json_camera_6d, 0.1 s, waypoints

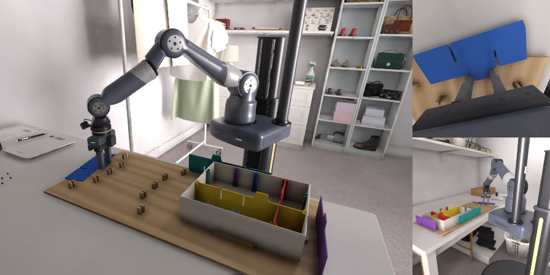R -384 97 907, -5 93 36, 14 -35 93, 39. Base. Camera 452, 4 -93 -36
{"arm": {"position": [-0.384, 0.097, 0.907], "rotation": [-0.989, -0.094, 0.117, 0.143, -0.349, 0.926], "gripper": 0.039}, "base": [0.000, 0.000, 0.000]}

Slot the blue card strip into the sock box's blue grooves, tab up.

{"arm": {"position": [-0.384, 0.099, 0.909], "rotation": [-0.989, -0.086, 0.120, 0.143, -0.346, 0.927], "gripper": 0.012}, "base": [0.000, 0.000, 0.000]}
